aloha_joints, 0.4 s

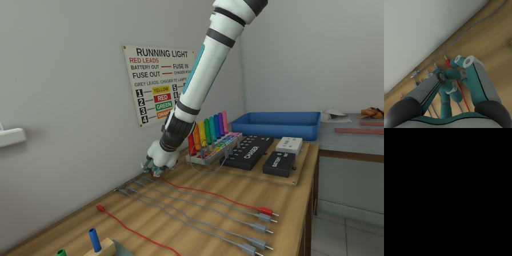R joints -11 57 87 -118 14 -48, 805 97 31, 68 -8 -73, -72 8 -68, 19, tips 0 29 98, 20 -6 146, 11 -8 118, 0 -11 116, -19 -7 147. Torso joints 659. Base. Camera 308 489 319, 59 -77 -24, -80 -58 -13
[-0.199, 1.003, 1.523, -2.058, 0.241, -0.840, 0.12, 0.000, 0.029, 0.098, 0.020, -0.006, 0.146, 0.011, -0.008, 0.118, 0.000, -0.011, 0.116, -0.019, -0.007, 0.147, 0.659, 0.000, 0.000, 0.000]

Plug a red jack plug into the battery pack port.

[-0.197, 1.034, 1.495, -2.071, 0.242, -0.828, 0.12, 0.000, 0.028, 0.100, 0.020, -0.006, 0.146, 0.006, -0.009, 0.116, 0.009, -0.012, 0.104, -0.019, -0.007, 0.147, 0.659, 0.000, 0.000, 0.000]
